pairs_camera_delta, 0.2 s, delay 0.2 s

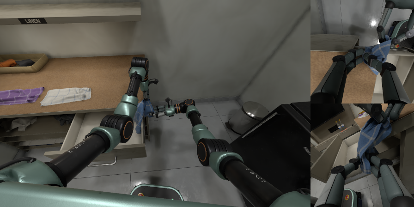R -22 61 744, -97 18 17, 6 -48 87, 0, tips 0 -7 147, 12 6 148, -12 6 148. L -57 -39 749, 7 64 77, 9 76 -64, 0, tips 0 12 147, 12 -5 147, -12 -4 147. Base. Head 5 50. Camera 1370, 0 -64 -77

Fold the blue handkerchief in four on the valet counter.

R: position x=+0 y=-4 z=-4 grip=+1 thumb thumb_x=+0 thumb_y=+28 thumb_z=-17 index index_x=+0 index_y=-22 index_z=-12 middle middle_x=+0 middle_y=-23 middle_z=-13 | L: position x=+0 y=-4 z=-4 grip=+1 thumb thumb_x=+0 thumb_y=-29 thumb_z=-17 index index_x=+0 index_y=+22 index_z=-12 middle middle_x=+0 middle_y=+21 middle_z=-12 | base forward=+0 left=+0 turn_left=+0.0
